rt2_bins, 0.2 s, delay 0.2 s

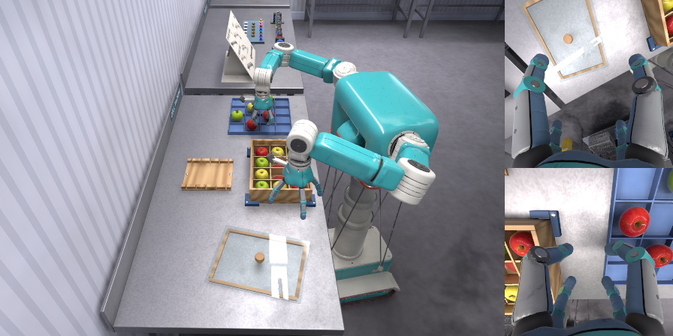R 420 -256 121, 0 -2 -100, -84 -54 1, 60, tips 0 -37 123, 37 0 123, 0 37 123, -37 0 123. L 467 386 295, 0 0 -100, 0 -100 0, 126, tips 0 73 123, 73 0 123, 0 -73 123, -73 0 123. Base. Camera 730 1081 1067, -14 -73 -67, -98 20 0

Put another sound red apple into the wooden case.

0 136 100 116 130 128 128 133 128 128 128 128 128 128 128 128 128 128 128 128 128 128 128 128 128 128 0 128 128 128 128 128 128 128 128 128 128 128 128 128 128 128
